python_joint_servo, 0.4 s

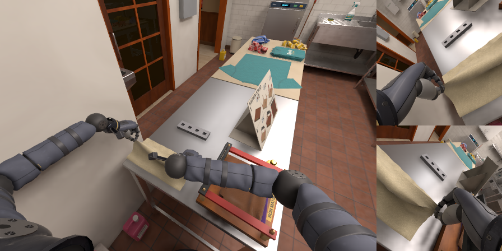R joints 58 -1 -93 90 20 -97 97, 463 102 88, 3 -6 -100, 99 -13 3, 0, tips 16 41 124, 17 55 125, 7 45 63, -10 43 56, -22 41 51. L joints 22 62 -30 90 70 -46 -10, 549 402 98, 3 -1 -100, -94 35 -4, 0, tips 16 -40 123, 16 -54 124, 7 -45 63, -10 -43 56, -22 -42 51. Torso joints 795. Base. Head 14 45. Camera 129 20 689, 69 17 -71, 24 -97 0
right.servo_j([1.013, -0.019, -1.619, 1.575, 0.347, -1.699, 1.693])
right.gripper.move(0.000)
right.move_thumb(0.016, 0.041, 0.124)
right.move_index(0.017, 0.055, 0.125)
right.move_middle(0.007, 0.045, 0.063)
right.move_ring(-0.010, 0.043, 0.056)
right.move_little(-0.022, 0.041, 0.051)
left.servo_j([0.375, 1.081, -0.530, 1.570, 1.222, -0.794, -0.166])
left.gripper.move(0.000)
left.move_thumb(0.016, -0.040, 0.123)
left.move_index(0.016, -0.054, 0.124)
left.move_middle(0.007, -0.045, 0.063)
left.move_ring(-0.010, -0.043, 0.056)
left.move_little(-0.022, -0.042, 0.051)
torso.move(0.795)
base.move(0.000, 0.000, 0.000)
head.move(0.244, 0.784)

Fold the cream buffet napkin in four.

right.servo_j([0.997, -0.021, -1.624, 1.444, 0.356, -1.587, 1.684])
right.move_thumb(0.017, 0.053, 0.119)
right.move_index(0.019, 0.042, 0.119)
right.move_middle(0.006, 0.045, 0.063)
right.move_little(-0.022, 0.041, 0.052)
left.servo_j([0.468, 0.946, -0.584, 1.399, 1.177, -0.819, -0.231])
left.move_thumb(0.017, -0.052, 0.119)
left.move_index(0.018, -0.042, 0.119)
left.move_ring(-0.011, -0.043, 0.056)
left.move_little(-0.021, -0.042, 0.051)
